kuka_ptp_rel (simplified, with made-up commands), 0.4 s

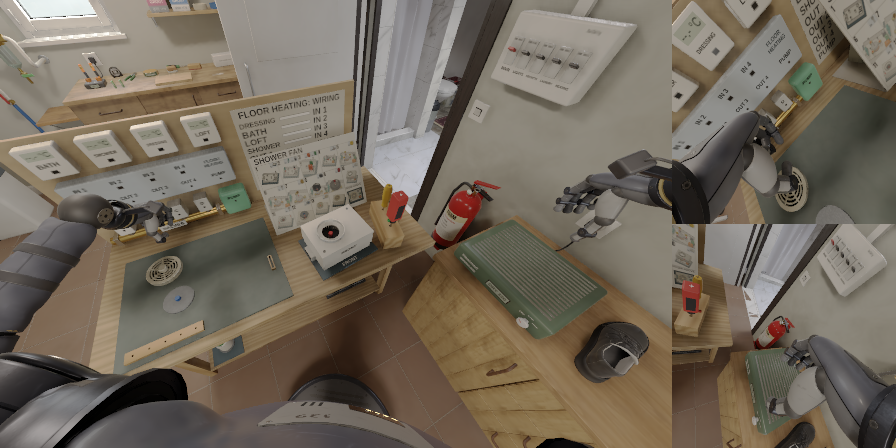R joints 89 88 -75 121 73 -74 43, 471 -400 388, 0 1 -100, 99 -14 0, 61, tips 16 9 124, 21 85 125, 4 85 125, -13 85 122, -27 87 109. L joints -16 61 22 103 52 -64 21, 458 545 204, 0 -1 -100, -95 -30 0, 17, tips 17 -24 106, 17 -67 108, 6 -44 74, -10 -40 66, -21 -39 59. Torso joints 809. Base. Head 8 50. Camera 127 11 716, 64 9 -77, 14 -99 0

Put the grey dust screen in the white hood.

R: PTP_REL {A1 -0.09, A2 -0.03, A3 -0.08, A4 -0.01, A5 -0.11, A6 0.11, A7 0.06}
R: GRIP(60.8)
L: PTP_REL {A1 -10.65, A2 -10.04, A3 4.18, A4 0.14, A5 -7.09, A6 7.79, A7 -1.66}
L: GRIP(12.8)
L: SET_thumb({thumb_x -0.2, thumb_y -2.4, thumb_z -0.5})
L: SET_index({index_x 0.5, index_y -0.3, index_z 0.5})
L: SET_middle({middle_x 0.0, middle_y 1.0, middle_z -0.6})
SET_torso({t1 0.8})
